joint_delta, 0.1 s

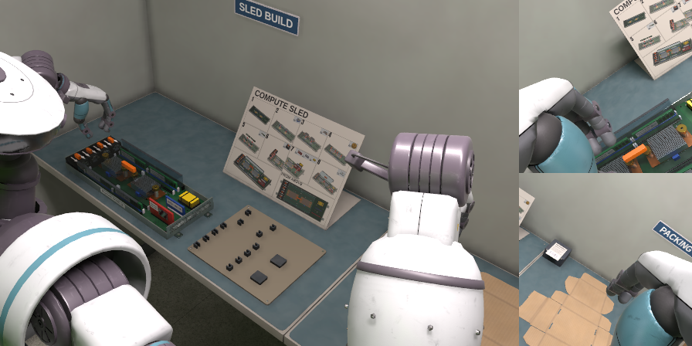R joints 3 81 61 119 90 -103 21, 429 -545 531, 0 0 -100, 100 0 0, 119, tips 21 -14 152, 30 130 154, 6 130 155. L joints 111 100 -96 130 66 -57 37, 512 483 248, 4 2 -100, -100 0 -4, 31, tips 21 -32 153, 34 -84 154, 9 -84 155. Torso joints 529. Base. Camera -206 -756 1133, 60 52 -60, 67 -75 2

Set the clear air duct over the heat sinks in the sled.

done
